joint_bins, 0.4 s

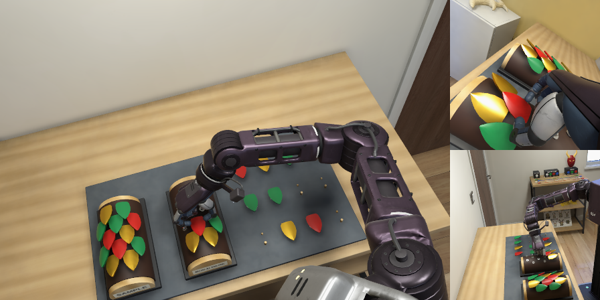R joints 62 44 -68 106 88 -62 -6, 451 -49 93, -19 9 -98, 44 90 0, 17, tips 14 18 91, 14 58 92, 5 38 54, -9 35 48, -18 35 44. Torso joints 681. Base. Camera 70 112 961, 46 -32 -83, -66 -75 -8

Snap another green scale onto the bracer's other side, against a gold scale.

133 140 136 135 141 120 124 86 127 124 127 127 133 127 128 128 132 128 128 131 128 126 131 128 128 128 128
